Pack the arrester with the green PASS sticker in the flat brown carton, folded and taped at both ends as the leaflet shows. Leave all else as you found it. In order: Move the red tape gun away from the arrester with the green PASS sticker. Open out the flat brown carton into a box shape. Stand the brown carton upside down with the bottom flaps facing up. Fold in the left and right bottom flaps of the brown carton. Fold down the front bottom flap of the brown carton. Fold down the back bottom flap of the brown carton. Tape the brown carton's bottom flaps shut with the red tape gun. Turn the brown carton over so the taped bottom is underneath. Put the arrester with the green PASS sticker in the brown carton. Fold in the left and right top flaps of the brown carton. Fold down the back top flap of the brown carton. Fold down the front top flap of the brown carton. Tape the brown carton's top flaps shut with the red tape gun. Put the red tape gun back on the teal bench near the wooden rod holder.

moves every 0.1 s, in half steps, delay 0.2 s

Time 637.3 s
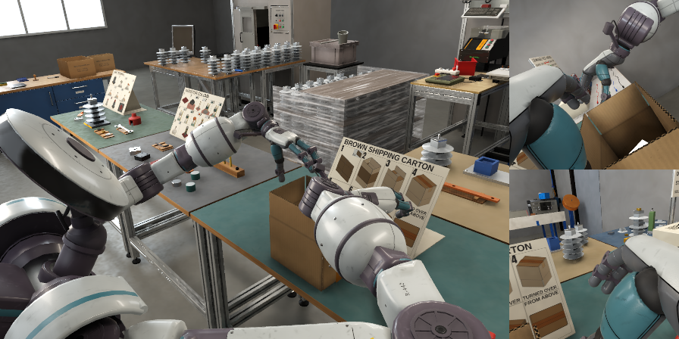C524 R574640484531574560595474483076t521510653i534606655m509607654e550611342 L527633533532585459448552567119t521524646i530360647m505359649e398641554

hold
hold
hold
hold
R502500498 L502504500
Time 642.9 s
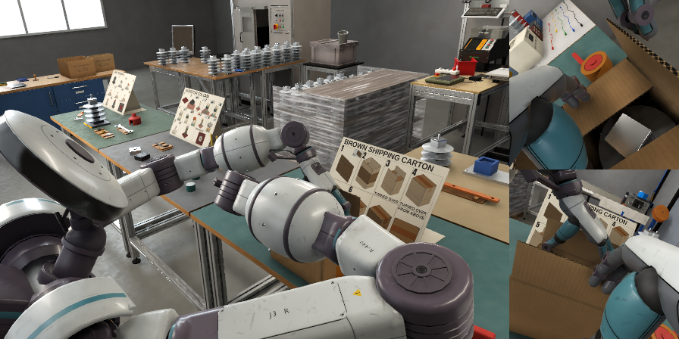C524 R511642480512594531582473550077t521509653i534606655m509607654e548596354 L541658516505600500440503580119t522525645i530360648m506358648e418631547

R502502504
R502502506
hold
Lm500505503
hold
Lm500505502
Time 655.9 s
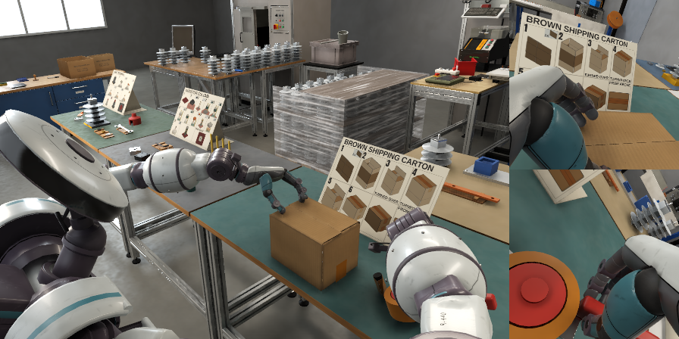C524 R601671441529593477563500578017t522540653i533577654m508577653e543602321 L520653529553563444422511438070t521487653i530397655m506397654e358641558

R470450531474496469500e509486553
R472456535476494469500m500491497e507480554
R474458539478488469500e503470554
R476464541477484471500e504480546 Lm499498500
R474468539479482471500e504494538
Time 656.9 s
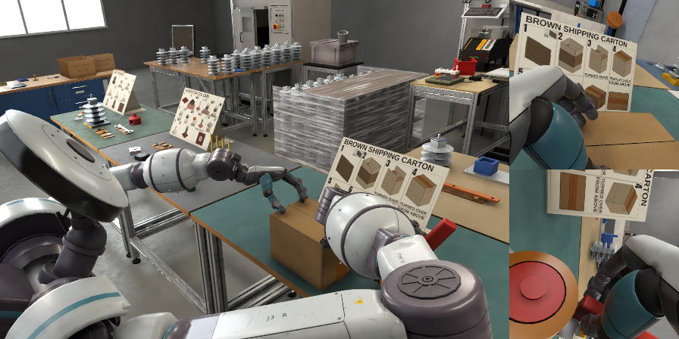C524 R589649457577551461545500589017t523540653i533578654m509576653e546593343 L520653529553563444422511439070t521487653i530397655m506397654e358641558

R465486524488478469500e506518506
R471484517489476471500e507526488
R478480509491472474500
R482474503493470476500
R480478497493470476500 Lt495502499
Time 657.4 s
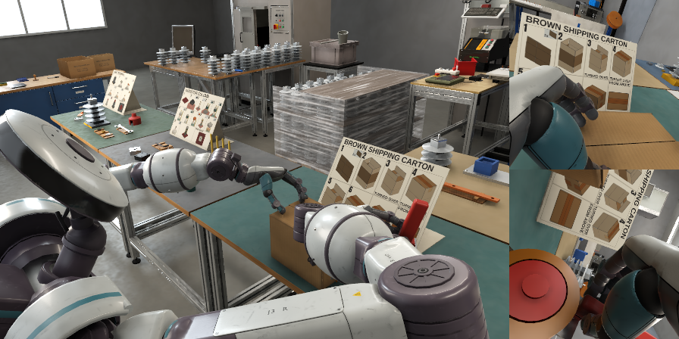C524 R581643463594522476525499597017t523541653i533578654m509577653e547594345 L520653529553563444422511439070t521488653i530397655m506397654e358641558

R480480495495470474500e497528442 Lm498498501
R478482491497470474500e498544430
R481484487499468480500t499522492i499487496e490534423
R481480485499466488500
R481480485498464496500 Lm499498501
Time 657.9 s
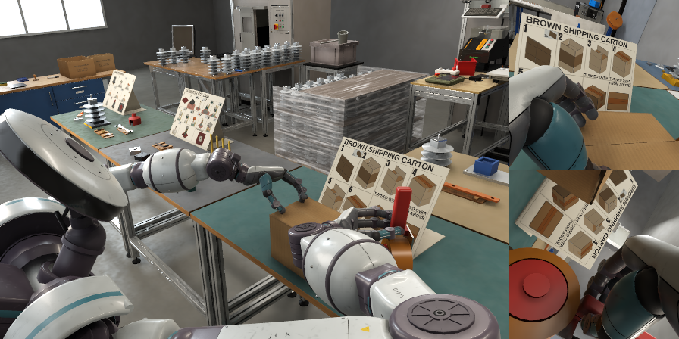C524 R576637463600503498502500600017t523541652i533578654m509577654e546599334 L520653529553563444422511439070t521488653i530397655m506397654e358641558

R481480483500464500500
R483484483500464502500e471538404
R483482483500464502500e469542408
R485482483500464500500e466534418
R485480483500464500500e464522422
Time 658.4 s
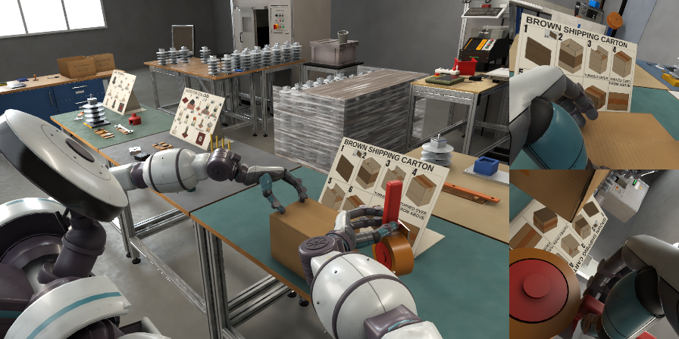C524 R569632460595500531469500595017t523541652i534578654m510577654e539607308 L520653529553563444422511438070t521488653i530397655m506397655e357641558

R489484487500470500500e471516444 Lt495502500
R494490494
hold
hold
hold
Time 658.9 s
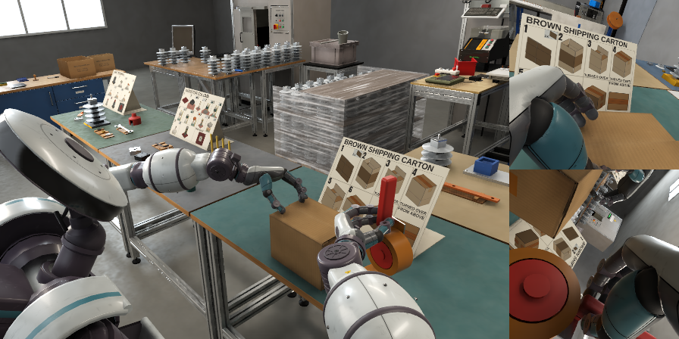C524 R566629458588500548452500588017t523541652i534578654m510577654e534610296 L520653529553563444422511439070t521487653i530397655m506397655e357641558

R504512492512502507500 Lm499498500
R505522482525504513500
R507532474533506516500
R507528474535506516500
R505530476533506516500
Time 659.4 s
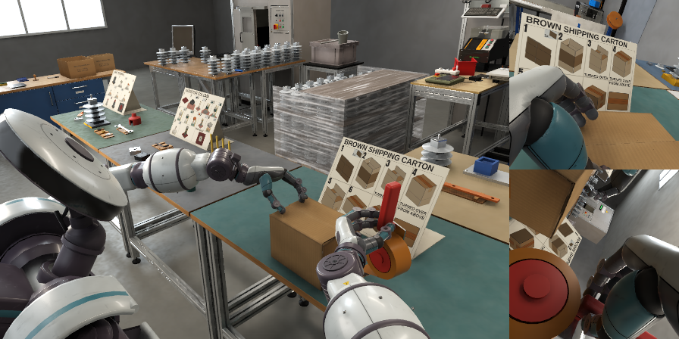C524 R567631456589500546454487588017t522541652i534578654m510577654e533615295 L520653529553563444422511439070t522487653i530397655m506397654e358641558

R503528476533506516500
R505528476535506514500
R507530478535504516500e500524502
R513534485533500516500e502522502 Lt495503500
R516534491533494516500e504520508
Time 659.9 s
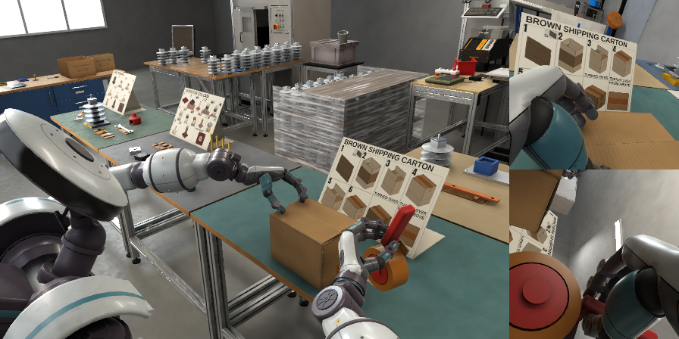C524 R568638449591500542463455581017t521541652i534577654m510578654e532625292 L520653529553563444422511439070t522487653i530397655m506396654e358641558

R524538499531490518500
R530540506531484518500
R533542512529480516500
R535542514527480515500
R531536516527482515500 Lm499499501
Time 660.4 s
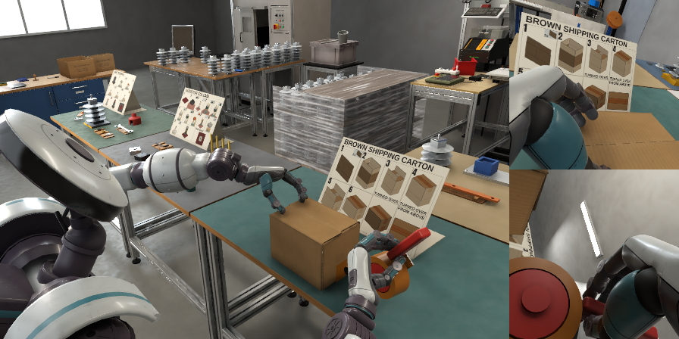C524 R574649448586501551465428560016t519540652i534575654m510579654e533632294 L520653529553563444422511439070t522487653i530397655m506397654e358641558

R523530513529484518500t504523493i498491497m498488496
R514518509531490520500e515520529
R506508506531496524500t506523492m499488495e514516531
R500500504531500524500e514514533
R498500504531502524500
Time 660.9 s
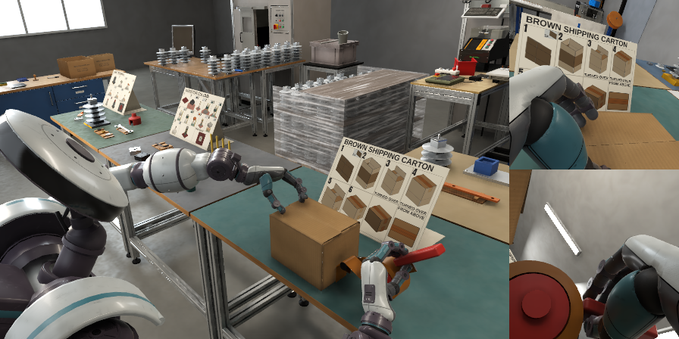C524 R578655451579500561471412538017t518540652i533575654m509579654e536637300 L520653529553563444422511439070t522487653i530397655m506397655e358641558

R498502504531502524500 Lt496502500
R500502504529502521500t507524492
R500500504519502515500 Lm499498500
Rt511524492i499494498m498486495
hold
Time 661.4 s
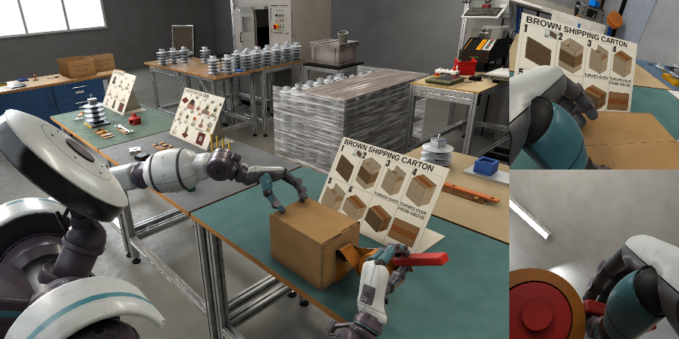C524 R578655451580500560489402515016t515540652i533573653m510580654e539641306 L520653529553563444422511439070t522487654i530397655m506397655e358641558

R500500502502500500500
R500500502t513524492
hold
R500502502504500504500 Lt496503499m498498500
R500508500506500506500t514525492m498485494
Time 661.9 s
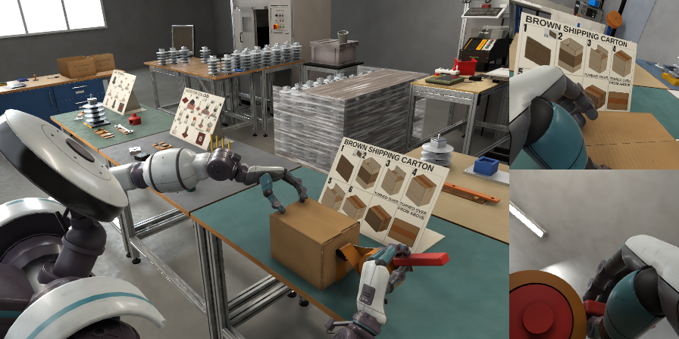C524 R578655451580500560490401513017t515540652i533573653m510580655e539642307 L520653529553563443422511439070t522487654i530397655m506397654e358641558

R502512500510500507500
R502512500510500507500
R502504502510500507500t516525492 Lm499499501
R500490502
R500478504504500504500
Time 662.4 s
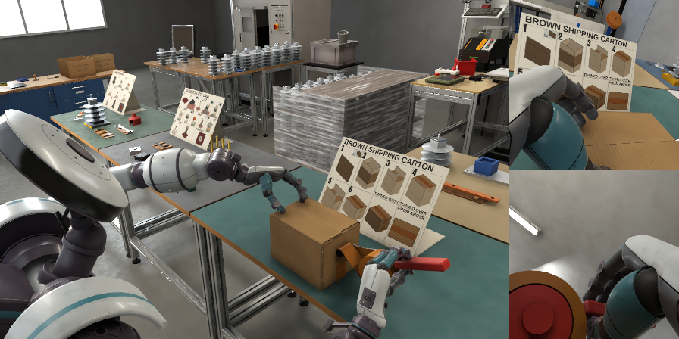C524 R579657451580500560493401509017t515540652i533573653m510580655e539644308 L520653529553564444422511439070t522488653i530397655m506397654e358641558

R498472504504500504500 Lt496502500
R498472504t518526491e502490502
R498472502506500504500e502490502
R500472504e502492502
R498472504e502490500
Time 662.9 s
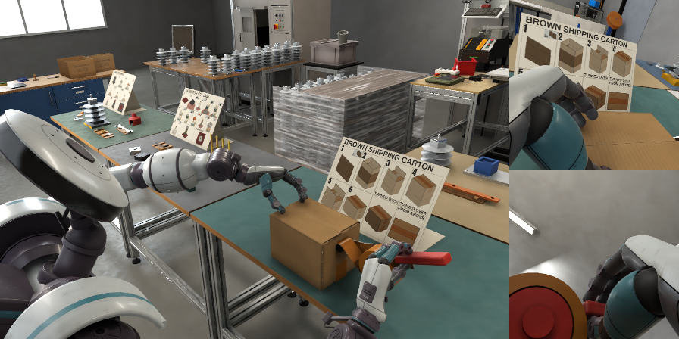C524 R579652451580500560495400507017t515539652i533572653m510580655e539643308 L520653529553564444422511439070t522488653i530397655m506397654e358641558

R498478504500500502500
R498486504494500496500 Lt496501500
R498492504485500487500
R500492504471500479500
R500490504461500472500
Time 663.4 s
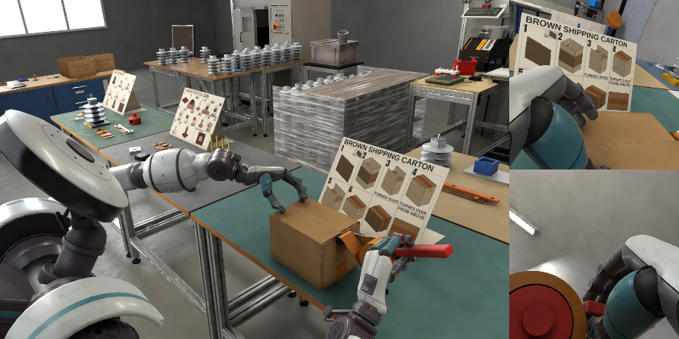C524 R579647451580500560493401510017t516539652i533572653m510579654e539640306 L520653529553563444422511439070t522487653i530397655m506397654e358641558

R500488502458500468500t517526491i498494498m498486494
R502488498459500470500e484466465
R508486494463498474500 Lt496501500
R512486493467498476500t510527490i499491497m500490495
R512486493467500478500
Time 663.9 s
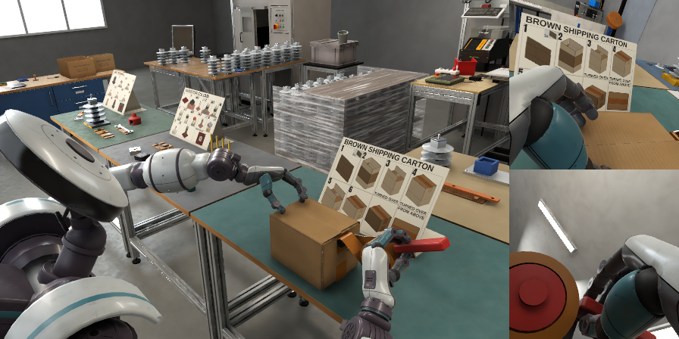C524 R579645451580500560469415541017t526539653i533575654m508575653e535634299 L520653529553563444422511439070t522487653i530397655m506397654e358641558

R510484495469500478500t503525491i498488496m500493496
R506480498469500476500
R500472508469498476500
R489462521467498476500t502525491
R480454529467500478500
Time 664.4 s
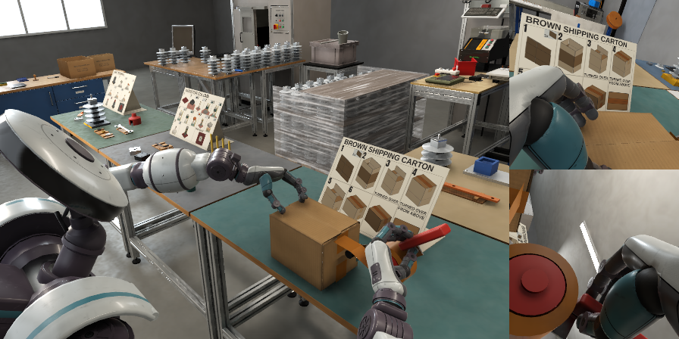C524 R580640450580499560451441564016t528540653i533577654m509575653e531628291 L520653529553563444422511439070t522487653i530397655m506397654e358641558

R476454533467500478500e506468508
R474452535469500476500t501524492m499492497e509460514
R476452535467500476500
R474454537467500478500t499524492i499488496 Lt496502500
R472458539469500478500e513442529
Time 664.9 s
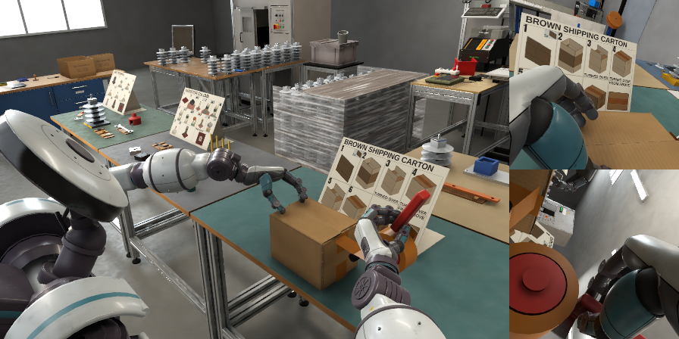C524 R575630457580499560443469576016t528540653i532577654m508575653e532622292 L520653529553563444422511439070t522487653i530397655m506397655e358641558

R470464541469500476500e512434533
R466472546469500476500t498524491e514418547
R461476554467500476500e513402559
R455482560467500476500t497523491e510394571
R453490562465500476500e508398579
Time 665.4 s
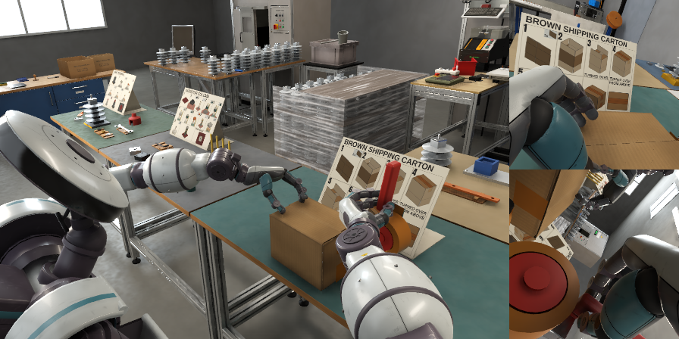C524 R567621467580499560440502580016t528541653i533578654m508575653e535606300 L520653529553564444422511439070t522487653i530397655m506397654e358641558

R453488562465502476500t496523492e504398584
R451486568469502478500e503408592
R442486577475502483500t495522492e509432599
R438482585483500487500e517466605
R438482587490500493500t494522492e525500601 Lm498499501
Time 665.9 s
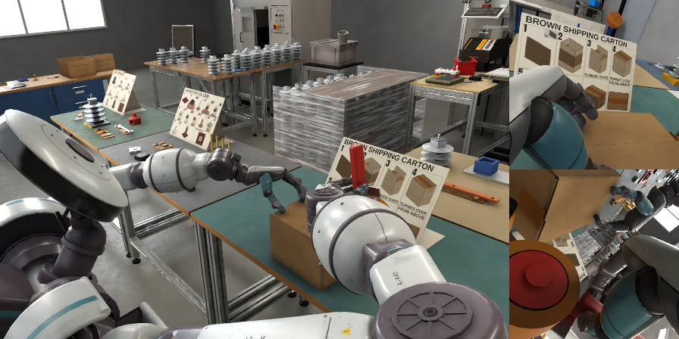C524 R553617485580499560445538574016t528541653i533579655m508575653e538580324 L520653529553563444422511439070t522487653i530397655m506397655e358641558

R444482581e527522594
R453486568e524530577
R463488554e519530561
R472496541502500502500t499522492i499490497m500487495e516530547
R478498533
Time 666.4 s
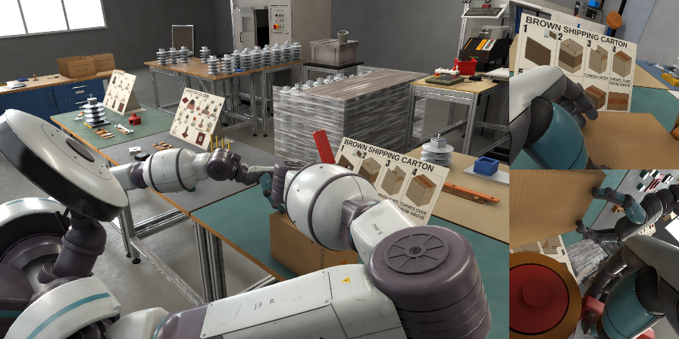C524 R540613503580500560446543572017t521541653i533576654m508579654e543583346 L520653529553563444422511439070t522487654i530397655m506397655e358641558

R480502529504500502500
R485502525 Lm499499500
hold
R500504506 Lt496502499m499499500
hold
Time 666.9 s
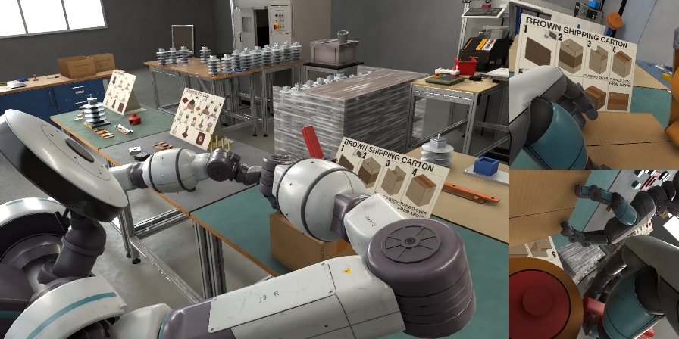C524 R535613509580500560446541573017t520540652i533575654m509580654e545585354 L520653529553563444422511439070t522487654i530397655m506397655e358641558

hold
R497504510
R491504520502498502500
R487504525
R485502525t503523492m499485494 Lt496502500
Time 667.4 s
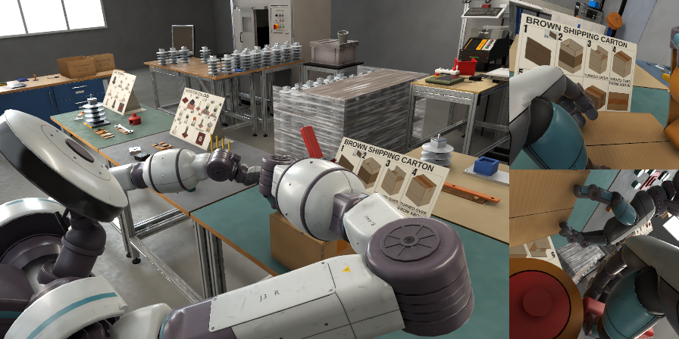C524 R535613510580500560446541573017t520540652i533575654m509580655e545585354 L520653529553563444422511439070t522487653i530397655m506396654e358641558

R485500523
R483502523
R483502525e496492530
R485502525502500502500
R485500525
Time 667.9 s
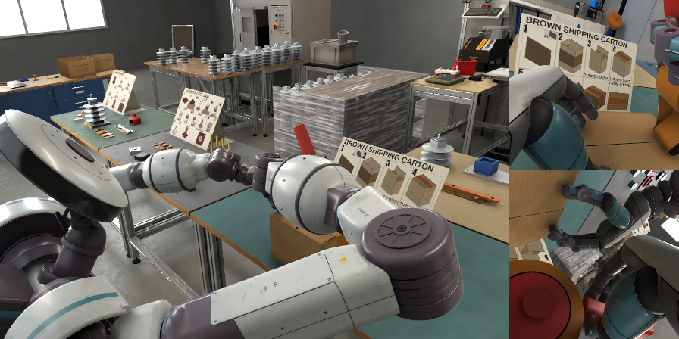C524 R530613516580500561445540573017t519540652i533575654m509580655e544585363 L520653529553563444422511439070t522487653i530397655m506397654e358641558

R485504523 L502512500
R485502523 L500494498506500500500
R483502523t504523492i499492497 L492478492512500501500
R483500523502500502500 L467478472518502497500
R481500521 L436490451520506495500t502499501m501501500
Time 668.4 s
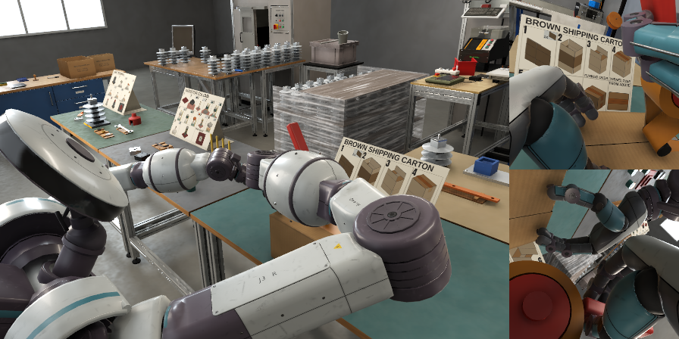C524 R526614522580500560445540573017t519540652i533575654m509580655e544584370 L520651528553565446422513439072t519488653i530397655m505396655e357641558

R481498521 L419504440522510495500e426486494
R481498523 L421506440522510493500t503499500
R483500523t506524492i499493498m499485493e492494530 L436510453525510489500
R485502523 L454516466529510485500
R485502523 L463516474529510481500
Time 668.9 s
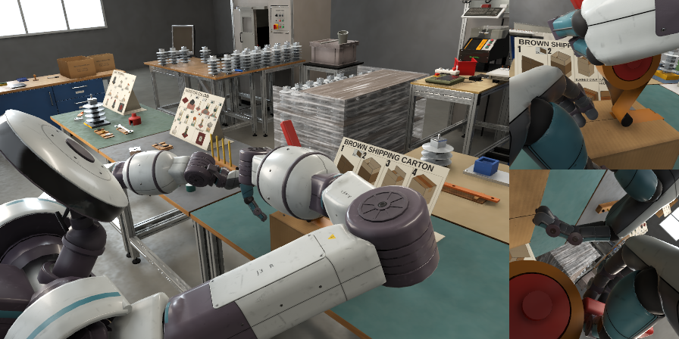C524 R522613527580500560444539573017t519540652i533575654m509580655e543584376 L504651516554571455420527447071t521488653i530397655m506396655e345638557

R483502523 L467518474529510481500
R483500523 L479518483527506479500
R481500523502500500500 L493520490527504477500
R483502523 L502522496527502473500
R485502523 L504522498527500473500
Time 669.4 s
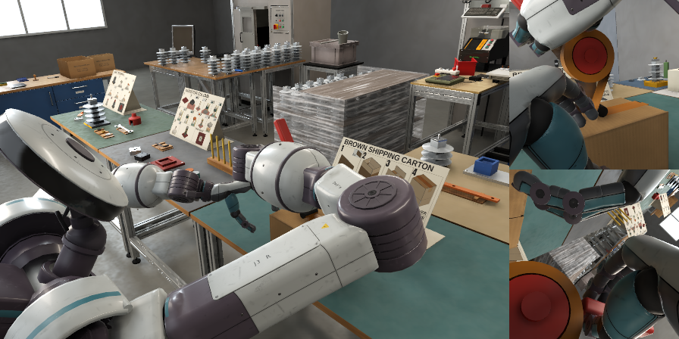C524 R518613533580500560445539573017t520540653i534575654m510580654e541583383 L496654511563571470424552462071t521488653i530397655m506397655e334641554

R483500523e491496528 L506522498525500473500
R483500523 L510520495523498473500
R481500523 L527518479521494477500e529586483
R483502523t507524492 L544516464521490483500
R485500521 L558514455521488487500
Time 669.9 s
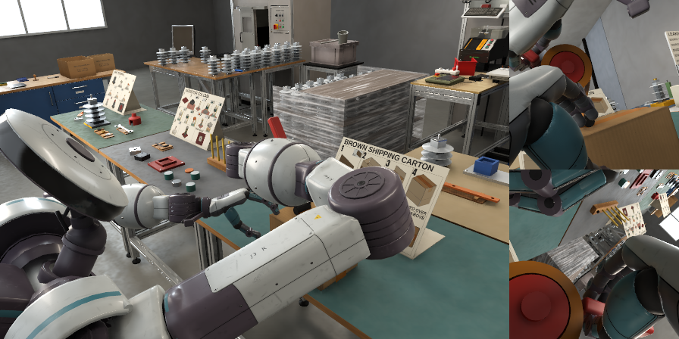C524 R514613539580500560445539573017t520540653i533575654m510580654e539582390 L498659511578561485438575477071t521488653i530397655m506397655e331656550

R485500521 L556516455519488489500
R483500521 L540526468510492493500
R483500521 L521532483504496496500
R487500515 L508524496
L502512498
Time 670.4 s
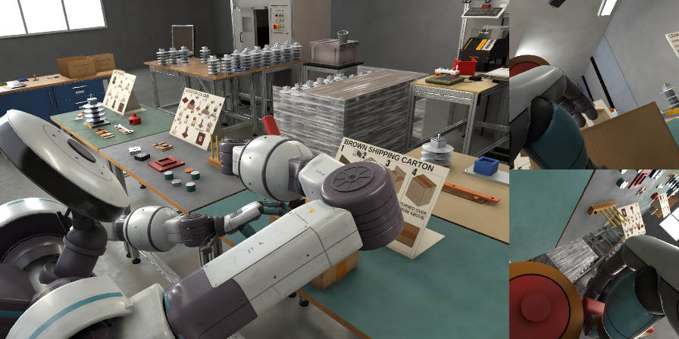C524 R510613544580500560445539573017t520540653i534575654m510580654e537583397 L510664502584554500447583483071t521488653i530397655m506397655e347677546

Lm500503500
Lm500504500
Li499501500m500505500
R498504504
R491504512498500500500e491492514 Lm500506499
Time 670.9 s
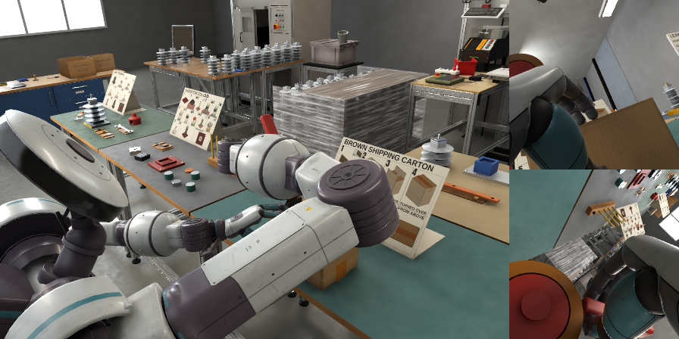C524 R508613546580500560445539573017t520540653i534575654m510580654e536583399 L510665502585553501448584483072t521488653i530396655m506394655e348681544

R487504519496500498500t508524492m498484493e485486523
R485502523496500496500e483486527 Lm501507500
R487504519490500493500e479476525
R491504514479500485500e467452524 Lm501508500
R493502510471500479500e463450526
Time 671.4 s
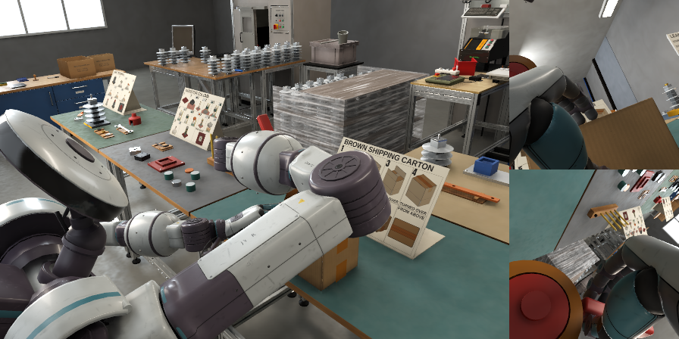C524 R505614550580500560446545571017t521540653i534575654m509580654e532579404 L511665502585553501448584483072t521488653i529397655m506394654e348681544

R493502510467500476500e470476533 Li501501500
R493504510465502476500e484506535 Lm500509499
R495504510465502474500t503524492i498490497m499488495e486520543
R483512525467500476500e473516559
R459524552471500479500 L502508500m500510499
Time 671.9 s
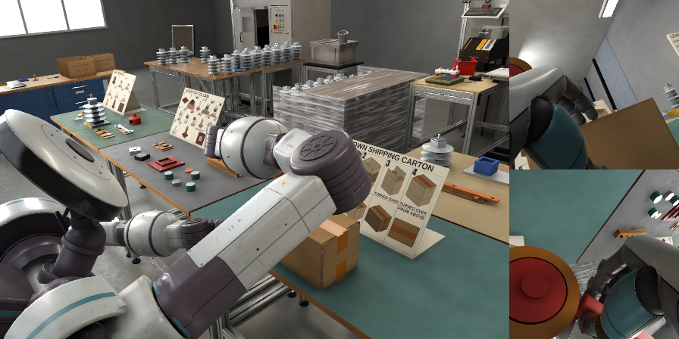C524 R504615552580500560459573555016t527540653i533578655m508576653e526574412 L511665502585553501448584483071t521488653i530397655m506395654e348681544

R444540569475500479500t498523492i499488496m500490496
R443560567475502479500
R455580552475502481500e443536587 Li499500500
R466590540477500483500t494521492i498485495m499492496e468580578 Lm500511499
R472598535479500483500e486620569
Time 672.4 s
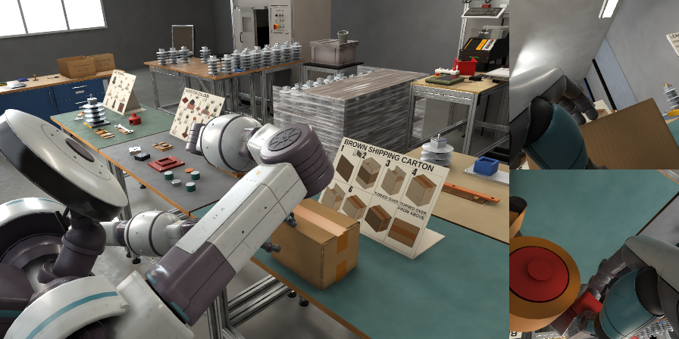C524 R493625564580500560472589537015t530542653i533580655m509574653e514576429 L511665502585553501448584483071t521488653i530397655m506395654e348681544

R472600533479500483500t491520492i499484495e484640569
R477598523481500485500e487636551
R488590507485500487500e494622532
R498566496483500485500t490520492m500492496e493596522 Lm500511499
R502536496477500481500e485562519 Lm500511499
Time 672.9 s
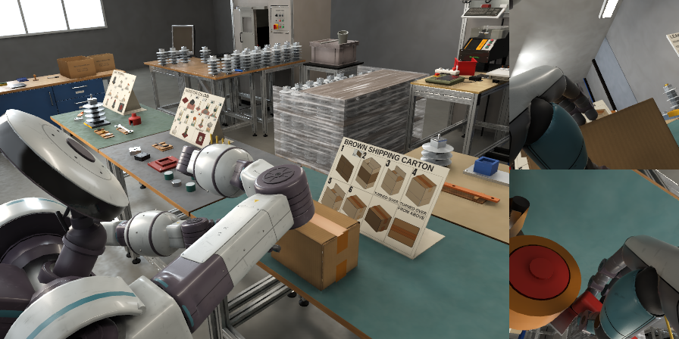C524 R487649572580500561484596521015t529542652i533580655m508575653e509604446 L511665502585553501448584483071t521488653i529397654m506396654e348681544

R500508500471500477500e473532525 Lm500512499
R496498502469502474500t489520492e467522526
R496500500469502476500e465522528
R498500500469502476500e465512526
R502500500475502481500t488520492
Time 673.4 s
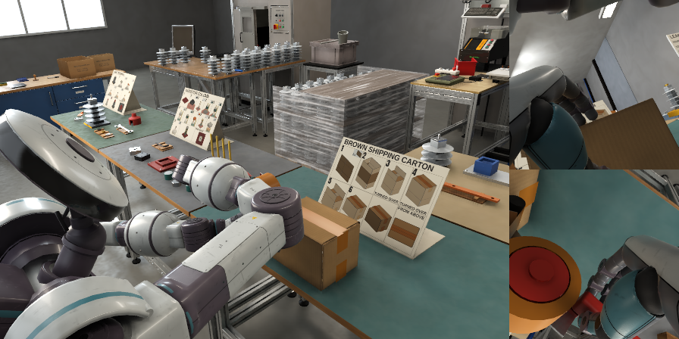C524 R487655571579500561500600500016t528542652i533580655m508575653e505619452 L511665502585553501448584483071t521488653i529397654m506396655e348681544

R502498498485500487500i499486496m500493497 Lm500512499
R504496498
Rt486520492i500485496
Lm500513498
hold
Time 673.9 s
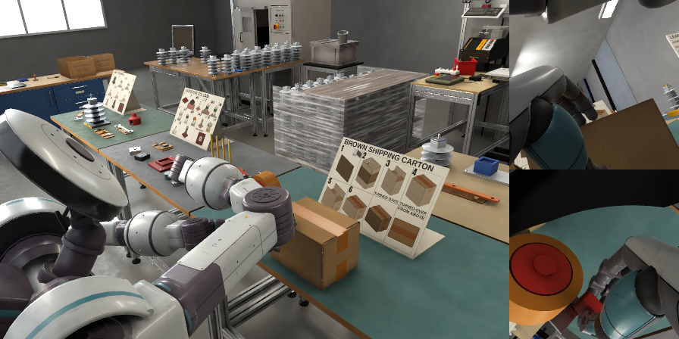C524 R486656572579500561510599487016t528542652i532581655m508574652e500621455 L511665502585553501448584484071t521488653i529397654m506396655e348680544

R504502498496502496500
R502506498492502494500
R502510498490502492500t485520492i500484495m500495498
R502506498490500492500
R504494498492500494500
R504480496
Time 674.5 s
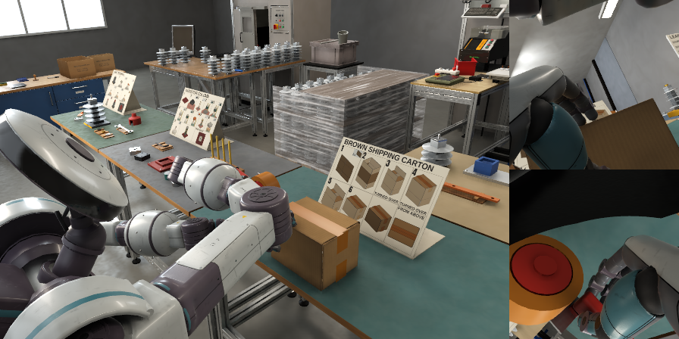C524 R485657572579500561512598484016t528542652i532581655m508574652e498621456 L511665502585553501448584484071t521488653i529397654m506396655e348681544

R504472496494502496500
R504472496 Lm500513497
R506472498494502494500
R506472496
R506470496
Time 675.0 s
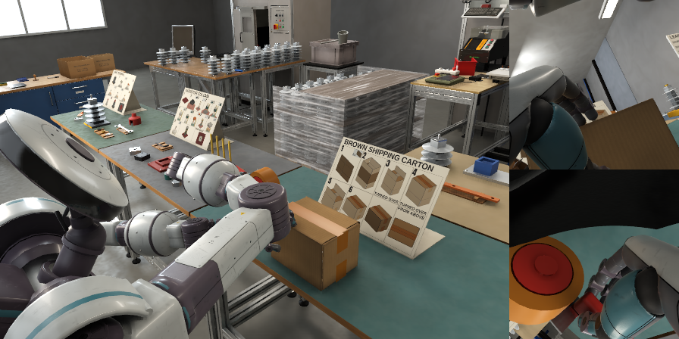C524 R485652572579500561514597482016t527542652i533582655m508574652e497618457 L511665502585553501448584484071t521488653i529397654m506396654e348681544

R506472496
R506480496500500500500
R506490496508500506500 Lm500514498
R506494498521500515500
R504492500533502524500
